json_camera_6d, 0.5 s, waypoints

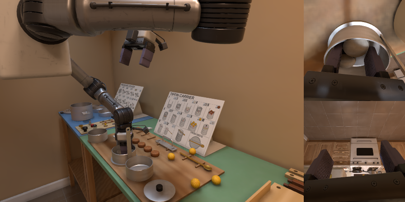R -59 -133 609, -27 96 0, 71 20 -67, 94. L -120 238 874, 7 98 20, -13 21 -97, 46. Base. Camera 1331, -3 -98 -21
{"right": {"position": [-0.059, -0.133, 0.609], "rotation": [0.650, 0.180, 0.738, 0.711, 0.197, -0.675], "gripper": 0.094}, "left": {"position": [-0.120, 0.238, 0.874], "rotation": [0.989, -0.041, -0.145, -0.133, 0.212, -0.968], "gripper": 0.046}, "base": [0.000, 0.000, 0.000]}

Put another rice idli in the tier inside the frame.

{"right": {"position": [-0.059, -0.133, 0.609], "rotation": [0.650, 0.180, 0.738, 0.711, 0.197, -0.675], "gripper": 0.094}, "left": {"position": [-0.120, 0.238, 0.874], "rotation": [0.989, -0.042, -0.145, -0.133, 0.212, -0.968], "gripper": 0.051}, "base": [0.000, 0.000, 0.001]}
